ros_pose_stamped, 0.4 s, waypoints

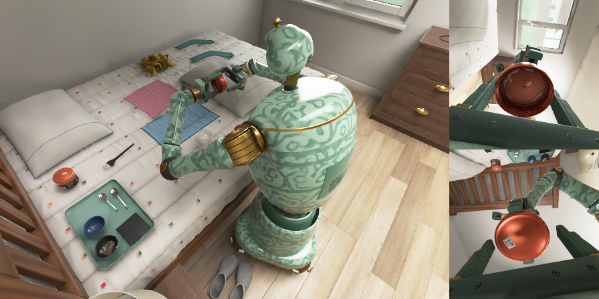R 526 0 344, 0 100 0, -99 0 -13, 110. L 529 16 341, 0 -100 -1, -12 0 99, 88. Base. Camera -158 587 923, 48 -44 -76, -65 -76 2
right_pose: {position: {x: 0.5262, y: 0.0004, z: 0.3436}, orientation: {x: -0.533, y: 0.466, z: 0.467, w: 0.530}}
right_gripper: {position: 0.1097}
left_pose: {position: {x: 0.5285, y: 0.0156, z: 0.3412}, orientation: {x: 0.707, y: -0.044, z: 0.043, w: 0.704}}
left_gripper: {position: 0.0884}
base: {forward: 0.0000, left: 0.0000, turn_left: 0.000}

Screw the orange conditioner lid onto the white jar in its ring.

right_pose: {position: {x: 0.5267, y: 0.0085, z: 0.3440}, orientation: {x: -0.532, y: 0.467, z: 0.466, w: 0.531}}
left_pose: {position: {x: 0.5285, y: 0.0156, z: 0.3413}, orientation: {x: 0.707, y: -0.044, z: 0.043, w: 0.704}}
left_gripper: {position: 0.0653}
